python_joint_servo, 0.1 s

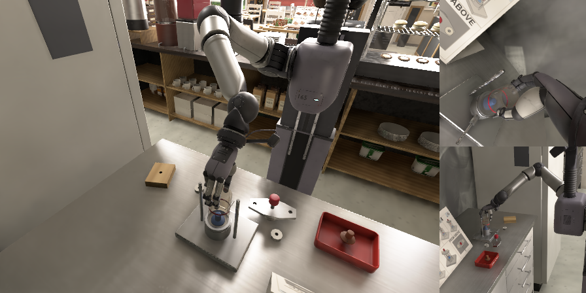R joints 125 30 43 100 65 43 -95, 597 -86 130, 13 0 -99, 99 -1 13, 43, tips 13 10 105, 20 66 105, 5 65 105, -8 36 46. Torso joints 781. Base. Camera 888 68 510, -71 -38 -59, -48 87 2
arm.servo_j([2.182, 0.522, 0.754, 1.748, 1.142, 0.747, -1.655])
arm.gripper.move(0.043)
arm.move_thumb(0.013, 0.010, 0.105)
arm.move_index(0.020, 0.066, 0.105)
arm.move_middle(0.005, 0.065, 0.105)
arm.move_ring(-0.008, 0.036, 0.046)
torso.move(0.781)
base.move(0.000, 0.000, 0.000)

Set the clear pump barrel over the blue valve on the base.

arm.servo_j([2.161, 0.494, 0.763, 1.660, 1.303, 0.737, -1.803])
arm.gripper.move(0.028)
arm.move_thumb(0.014, 0.029, 0.102)
arm.move_index(0.020, 0.057, 0.104)
arm.move_middle(0.005, 0.056, 0.103)
